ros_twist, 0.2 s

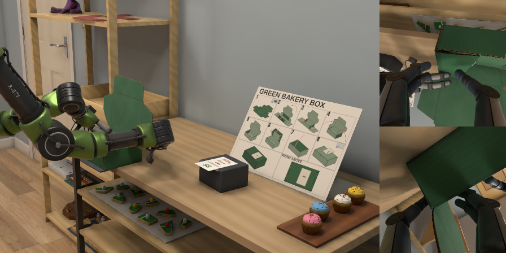R 644 -91 78, -11 96 -25, -90 1 44, 46, tips 0 -32 146, 12 31 147, -12 31 147. L 534 -97 104, 65 -14 -74, 8 99 -12, 46, tips 0 32 146, 12 -31 147, -12 -30 147. Base. Camera -259 -1477 614, 62 74 -28, 77 -64 1

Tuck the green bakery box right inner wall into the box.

right_twist: {linear: {x: 0.001, y: -0.002, z: -0.001}, angular: {x: 0.00, y: 0.00, z: 0.00}}
right_gripper: {position: 0.045}
right_thumb: {thumb_x: 0.000, thumb_y: 0.000, thumb_z: 0.000}
right_index: {index_x: 0.000, index_y: 0.000, index_z: 0.000}
right_middle: {middle_x: 0.000, middle_y: 0.000, middle_z: 0.000}
left_twist: {linear: {x: 0.035, y: -0.009, z: -0.108}, angular: {x: -0.02, y: 0.34, z: 0.01}}
left_gripper: {position: 0.045}
left_thumb: {thumb_x: 0.000, thumb_y: 0.000, thumb_z: 0.000}
left_index: {index_x: 0.000, index_y: 0.000, index_z: 0.000}
left_middle: {middle_x: 0.000, middle_y: 0.000, middle_z: 0.000}
cmd_vel: {linear: {x: 0.000, y: 0.000}, angular: {z: 0.00}}
